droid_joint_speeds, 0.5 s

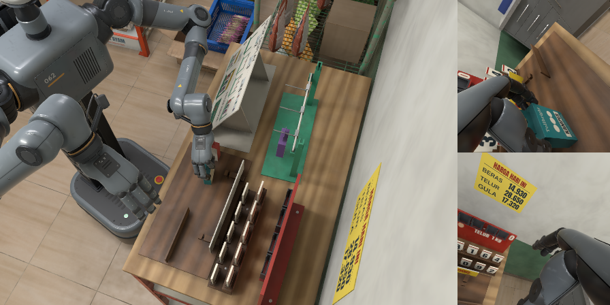R joints 86 65 -35 83 -107 101 -148, 587 -186 524, 0 0 -100, 100 0 0, 96, tips 17 -13 122, 29 106 123, 6 107 125, -18 107 121. L joints 29 57 -50 123 42 -54 0, 523 101 97, 22 12 -97, -47 88 0, 59, tips 17 -9 124, 27 -85 125, 6 -84 125, -13 -41 61. Torso joints 682. Camera 971 -327 1323, -30 37 -88, 79 61 -2

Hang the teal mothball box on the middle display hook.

[0.00, 0.00, 0.00, 0.00, 0.00, 0.00, 0.00, 0.00, 0.000, 0.000, 0.000, 0.000, 0.000, 0.000, 0.000, 0.000, 0.000, 0.000, 0.000, 0.000, 0.25, 0.13, 0.18, -0.08, 0.57, -0.09, -0.26, 0.54, 0.000, 0.000, 0.000, 0.000, 0.000, 0.000, 0.000, 0.000, 0.000, 0.000, -0.002, -0.006, 0.000]
